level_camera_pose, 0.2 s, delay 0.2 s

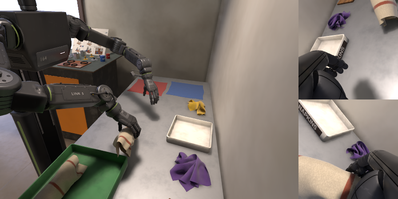R -73 464 556, 2 100 -1, 100 -2 -9, 56, tips 16 5 105, 17 76 107, 2 71 107, -11 70 102, -23 70 92. L 7 461 862, -5 100 8, -50 -9 86, 81, tips 13 11 103, 18 -89 104, 4 -90 105, -11 -91 102, -24 -88 86. Base. Camera 1383, 1 48 88, 100 -3 0
R482616389502600499600498491056t500500500i500500500m500500500r500500500l500500500 L502615465495600508450491586081t500500500i500500500m500500500r500500500l500500500 B500500500

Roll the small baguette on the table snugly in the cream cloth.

R481615388502600499599498490041t497515499m502487497r500499500 L502615466i500499500
